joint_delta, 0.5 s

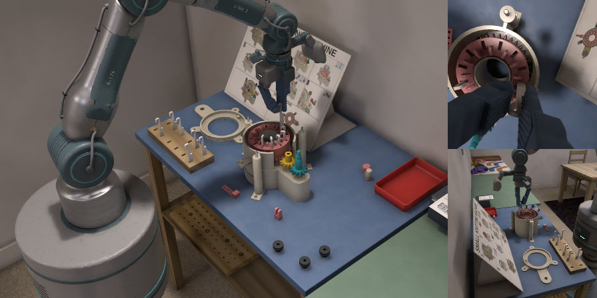R joints 9 25 101 0 53 82, 561 -85 204, 1 0 -100, 100 -3 1, 11. Torso joints 145. Base. Camera -309 -1098 1160, 43 64 -63, 79 -61 -8

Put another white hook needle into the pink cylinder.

R502504508505485491489 B500500500
